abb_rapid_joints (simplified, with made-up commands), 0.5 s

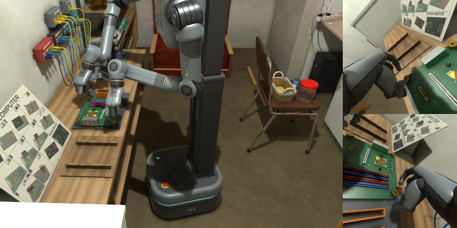R joints 53 55 -97 102 22 -23 55, 510 -81 58, 0 0 -100, 69 73 0, 16, tips 17 24 108, 26 69 109, 6 44 75, -13 40 66. L joints -9 7 -42 104 -36 -106 105, 386 150 70, 0 0 -100, -31 -95 0, 17, tips 17 -23 108, 26 -69 109, 6 -43 75, -13 -40 67. Torso joints 763. Base. Camera 366 1248 872, -18 -78 -60, -97 23 0
T_ROB_R: MoveAbsJ [53.4,55.2,-96.8,102.4,21.8,-22.9,54.5], v10, fine, tool0;
T_ROB_R: g_MoveTo 16.0;
T_ROB_R: Set_thumb [17.2,23.7,107.7];
T_ROB_R: Set_index [26.0,68.7,108.9];
T_ROB_R: Set_middle [5.6,43.5,74.5];
T_ROB_R: Set_ring [-13.1,40.4,66.4];
T_ROB_L: MoveAbsJ [-8.8,6.6,-42.2,104.3,-36.3,-106.0,105.4], v10, fine, tool0;
T_ROB_L: g_MoveTo 16.5;
T_ROB_L: Set_thumb [17.3,-23.3,107.7];
T_ROB_L: Set_index [26.0,-69.3,108.9];
T_ROB_L: Set_middle [5.6,-43.3,74.6];
T_ROB_L: Set_ring [-13.1,-40.4,67.1];
Set_torso [763.0];
Set_base [0.0,0.0,0.0];

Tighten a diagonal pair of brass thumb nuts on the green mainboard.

T_ROB_R: MoveAbsJ [50.0,52.2,-95.6,97.6,19.6,-21.3,54.3], v60, fine, tool0;
T_ROB_R: g_MoveTo 16.1;
T_ROB_R: Set_thumb [17.3,23.4,106.9];
T_ROB_R: Set_index [26.0,68.6,108.9];
T_ROB_R: Set_middle [5.6,43.7,74.0];
T_ROB_R: Set_ring [-13.3,40.6,65.9];
T_ROB_L: MoveAbsJ [-8.9,6.5,-41.8,99.5,-35.7,-101.9,107.9], v60, fine, tool0;
T_ROB_L: g_MoveTo 16.7;
T_ROB_L: Set_thumb [17.1,-22.9,107.7];
T_ROB_L: Set_index [26.2,-68.9,108.6];
T_ROB_L: Set_middle [5.6,-43.5,74.9];
T_ROB_L: Set_ring [-13.1,-40.4,67.2];
